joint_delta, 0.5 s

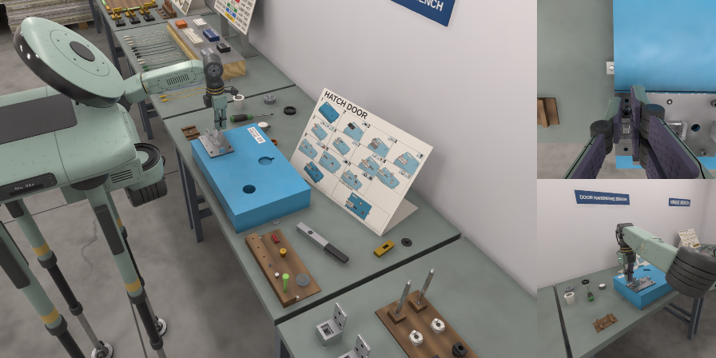R joints -96 104 74 107 72 100 -16, 578 287 138, 2 0 -100, 0 -100 0, 8. Torso joints 608. Base. Camera 153 -980 1042, 33 67 -67, 89 -45 0

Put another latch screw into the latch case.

R499495505508511489497498 B500500500
